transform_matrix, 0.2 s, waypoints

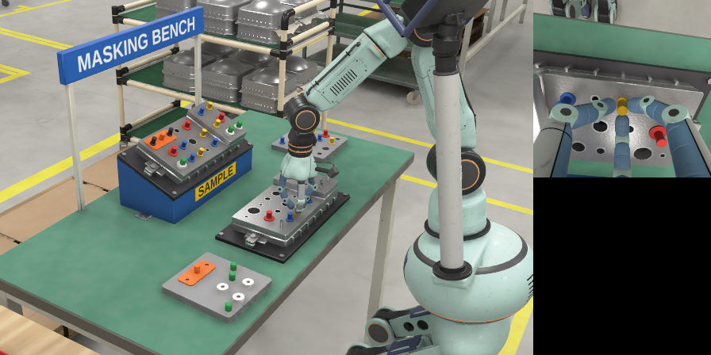R 292 212 77, -1 0 -100, 39 92 -1, 15, tips 0 -17 145, 14 7 146, -12 7 146. Base. Camera -379 1573 949, 43 -77 -46, -86 -51 4
matrix: -0.922 0.387 -0.008 0.292 0.387 0.922 -0.002 0.212 0.006 -0.005 -1.000 0.077; gripper: 0.015; thumb: 0.000 -0.017 0.145; index: 0.014 0.007 0.146; middle: -0.012 0.007 0.146
base: 0.000 0.000 0.000

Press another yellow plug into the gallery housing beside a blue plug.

matrix: -0.920 0.391 -0.008 0.294 0.391 0.920 -0.003 0.204 0.006 -0.006 -1.000 0.102; gripper: 0.021; thumb: 0.000 -0.019 0.146; index: 0.017 0.009 0.146; middle: -0.017 0.010 0.147
